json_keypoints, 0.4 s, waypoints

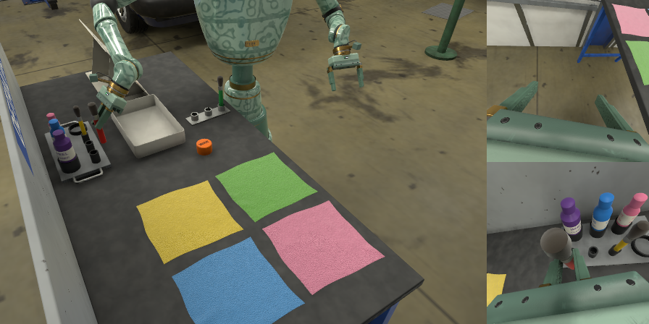R 406 -621 161, 29 -64 -71, -92 -40 -2, 20. L 382 328 158, 64 0 -77, 0 -100 0, 110. Base. Camera 1547 -421 885, -73 20 -65, 26 96 0
{"right": {"points": [370.3, -544.3, 246.3, 424.1, -612.8, 161.4, 387.3, -629.0, 160.7]}, "left": {"points": [304.6, 328.0, 250.0, 381.8, 263.1, 158.0, 381.6, 393.1, 158.1]}, "base": [0.0, 0.0, 0.000]}

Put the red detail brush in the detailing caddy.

{"right": {"points": [387.1, -579.3, 231.7, 436.8, -651.1, 147.4, 403.1, -664.6, 146.8]}, "left": {"points": [304.5, 328.0, 250.1, 381.7, 263.1, 158.2, 381.5, 393.1, 158.2]}}
